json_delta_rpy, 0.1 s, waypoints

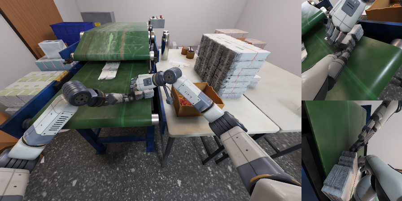R 589 22 30, 74 15 -66, -20 98 0, 96, tips 15 -18 120, 21 111 121, 4 103 125, -13 101 122, -28 99 105. L 442 122 -5, -6 -15 -99, -93 37 0, 29, tips 56 -104 74, 26 -141 100, 5 -154 102, -18 -145 97, -40 -123 85. Camera 122 -4 376, 72 -3 -69, -5 -100 0

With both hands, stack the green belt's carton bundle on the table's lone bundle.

{"right": {"position": {"x": 0.3, "y": -0.5, "z": 0.5}, "rotation": {"roll": -0.1, "pitch": 0.0, "yaw": 0.0}, "grip": 0.98, "thumb": {"thumb_x": 0.0, "thumb_y": 10.0, "thumb_z": 4.0}, "index": {"index_x": 0.4, "index_y": 1.8, "index_z": -1.6}, "middle": {"middle_x": 1.0, "middle_y": 0.0, "middle_z": 0.0}, "ring": {"ring_x": 0.0, "ring_y": -4.0, "ring_z": 0.0}, "little": {"little_x": 0.0, "little_y": -1.0, "little_z": 1.0}}, "left": {"position": {"x": 1.6, "y": -8.1, "z": 0.0}, "rotation": {"roll": 0.0, "pitch": -0.1, "yaw": -0.5}, "grip": 0.31, "thumb": {"thumb_x": 0.2, "thumb_y": 0.3, "thumb_z": -0.2}, "index": {"index_x": 0.1, "index_y": -3.1, "index_z": -4.7}, "middle": {"middle_x": -0.4, "middle_y": 1.0, "middle_z": 0.8}, "ring": {"ring_x": 0.1, "ring_y": 0.6, "ring_z": 0.8}, "little": {"little_x": 0.0, "little_y": 0.2, "little_z": -0.2}}}
